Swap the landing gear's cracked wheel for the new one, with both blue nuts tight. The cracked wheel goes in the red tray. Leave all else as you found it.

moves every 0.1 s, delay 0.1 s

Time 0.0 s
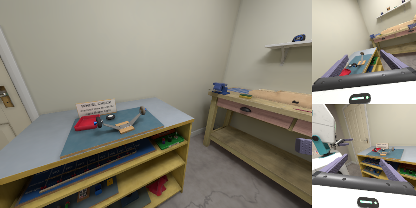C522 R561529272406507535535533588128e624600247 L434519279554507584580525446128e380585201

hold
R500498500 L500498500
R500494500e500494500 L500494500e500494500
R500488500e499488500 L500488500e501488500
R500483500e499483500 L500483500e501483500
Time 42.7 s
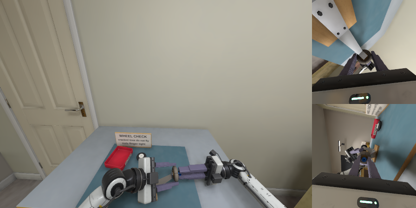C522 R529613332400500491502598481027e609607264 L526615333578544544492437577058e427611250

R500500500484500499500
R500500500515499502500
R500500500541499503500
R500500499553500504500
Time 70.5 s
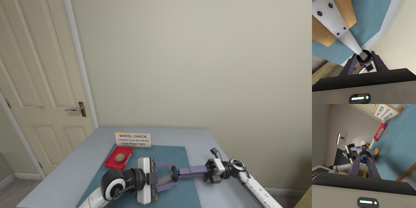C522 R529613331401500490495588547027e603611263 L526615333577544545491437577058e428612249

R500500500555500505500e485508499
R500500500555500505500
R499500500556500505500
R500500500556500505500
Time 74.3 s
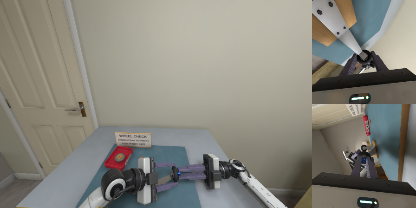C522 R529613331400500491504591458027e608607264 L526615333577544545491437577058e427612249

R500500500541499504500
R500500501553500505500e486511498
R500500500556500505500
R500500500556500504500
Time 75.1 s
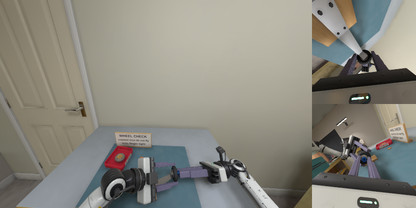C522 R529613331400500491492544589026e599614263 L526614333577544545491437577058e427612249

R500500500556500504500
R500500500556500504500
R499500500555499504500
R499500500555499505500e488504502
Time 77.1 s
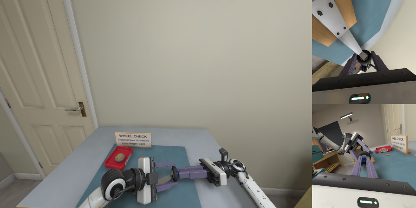C522 R529613331400500490492558581018e600613263 L526614333577544545491437577058e427612249

R500500500444500496500
R500500500445500496500e509494500
R500500500445500495500
R500499499444500495500
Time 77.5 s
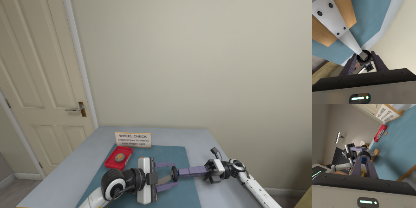C522 R529613331400500490499599512018e604610263 L526615333577545545492437577058e427612249

R500500499447500496510
R500500499462500497509
R500500500483500499500
R500499500515500501500e494505500
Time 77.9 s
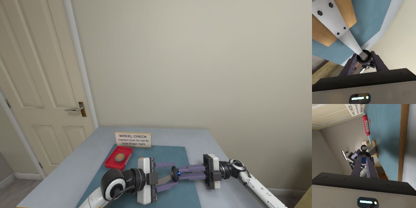C522 R529613331400500490504591458027e608607264 L526615333577544545492437577058e427612249

R500500500542500503500
R500500500553499505500
R500500500555499505500
R500500500556500505500
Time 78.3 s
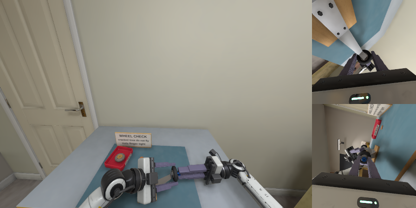C522 R529613331400500490497596527027e603611263 L526615333577544545491437577058e427612249

R500500500556500505500
R500500500555500505500e486507499
R500500500555500504500
R500500500556500504500
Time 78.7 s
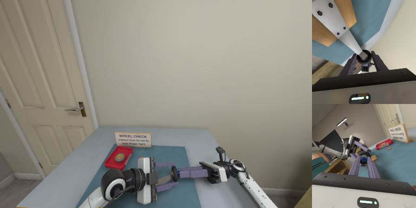C522 R529613331400500490491545589027e598614263 L526615333577544545491437577058e428612249

R500500500556500505500
R500500500555500505500
R500500500555500504500e488505501
R500500500556500504500
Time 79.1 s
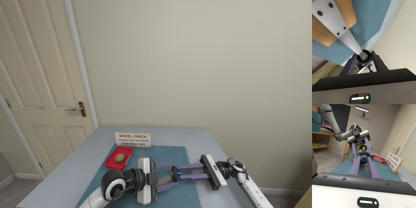C522 R529613331400500491491463593027e594616263 L526615333577544545491437577058e427612249

R499500500556499504500
R499500500555499504500
R500500500552500505485
R500500500538500503500
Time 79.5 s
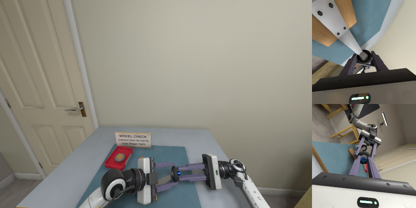C522 R529613331400500490497407537027e590617263 L526615333577544545491437577058e428612249

R500500500521500501500e494502501
R500499500509500501500
R500500500
hold
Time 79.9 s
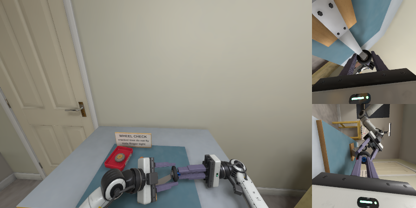C522 R529613331400500491498402518018e588618263 L526615333577544545491437577058e428612249

hold
R500500500500500500493
R500500500500500500504
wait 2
R500500500477500498500
R500500500454500496500
R500500500445500496500
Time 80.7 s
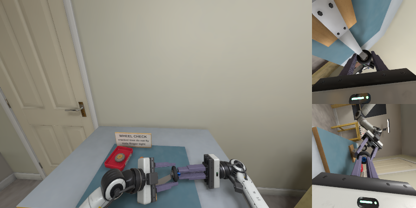C522 R529613331400500490495413549018e590617263 L526615333577544545491437577058e427612249

R500499500444500496500
R500499500444500495500e507497499
R500500499445500496500
R500500499445500496500
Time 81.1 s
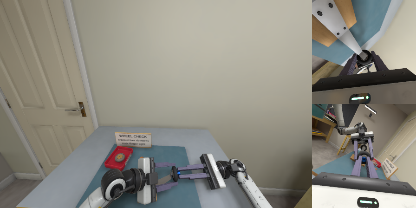C522 R529613331400500490490478597018e594616263 L526615333577544545491437577058e428612249

R500500500444500496500
R500500500444500496500
R500500500444500496500
R500500499445500495500e510496500
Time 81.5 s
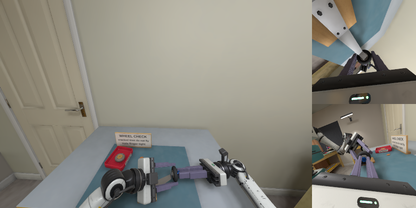C522 R529613331400500490492558581018e599613263 L526615333577544545492437577058e427612249

R500499499445500495500
R500499499444500496500
R500500500444500496500
R500500500445500496500
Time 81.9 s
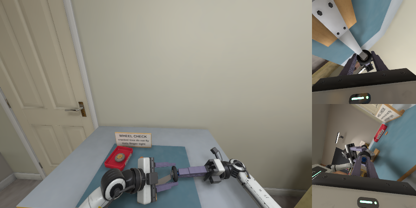C522 R529613331400500490499599511018e604610263 L526614333577544545492437577058e427612249

R500499500448500496510e509493502
R500499499462499497509
R500500499482499499500
R500500499514499501500
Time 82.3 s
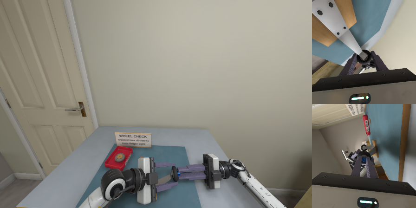C522 R529613331401500490504591458023e607608264 L526615333577544545491437577058e427612249

R500500500541500504500
R500500500554500505500
R500500500556500505500
R500500500556500505500
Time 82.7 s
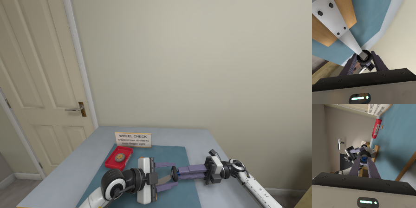C522 R529613331401500490497596527027e603611263 L526615333577544545491437577058e427612249

R500501500555500505500e485508499
R500500500555500505500
R500500500555500505500
R500500500556500505500
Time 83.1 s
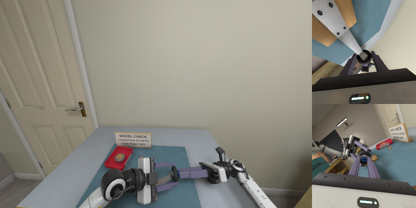C522 R529613331401500490491545589027e598614263 L526615333577544545491437577058e428612249

R500500500556500505500
R500500500555500504500e488505502
R500500501555500504500
R499499500556499505500
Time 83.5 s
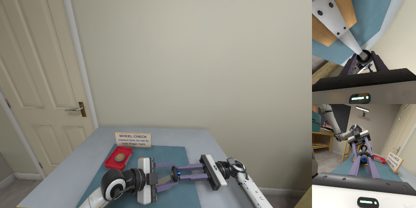C522 R529613331400500490491464593027e593616263 L526615333577544545491437577058e428612249

R500500500556499505500
R500500500555500505500
R500500500552500505485e490504501
R500500500538500503500
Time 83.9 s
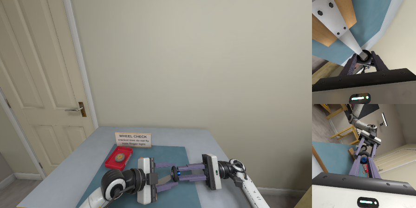C522 R529613331401500490496407537027e589617263 L526615333577544545491437577058e427612249

R499500500517500501500
R500500499486500498500
R500500500459500496500
R500500500446500495500
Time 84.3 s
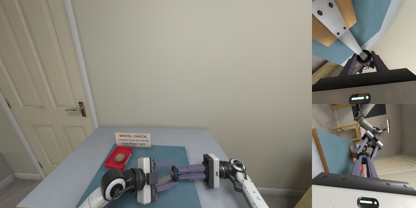C522 R529613331401500490495413549018e590617263 L526614333577544545491437577058e427612249

R500500500444500495500e507497499
R500500500445500495493
R500500500445500495504
R500501499444500495500
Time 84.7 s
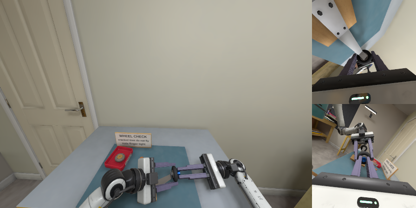C522 R528613331401500490490478597017e594616263 L526615333577544545491437577058e428612249

R500500499444500495500
R500500499445500495500e509496500
R500500500445500495500
R500500499444500495500
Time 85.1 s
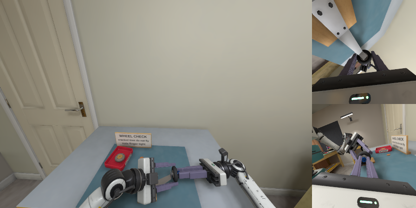C522 R528613331400500490492558581017e598614263 L526615333577544545492437577058e427612249

R501500499444500495500
R501500499445499495500
R500500500445499495500e509494502
R500500500444500495500
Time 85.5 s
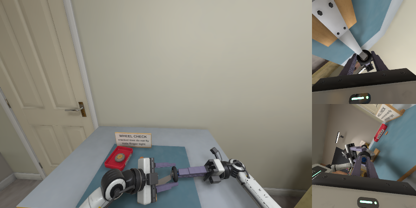C522 R528613331401500490499599512017e604611264 L526615332577544545492437577058e427612249

R500499499447500496510
R500499499462500497509
R500499499483500498500
R500499500515499501500
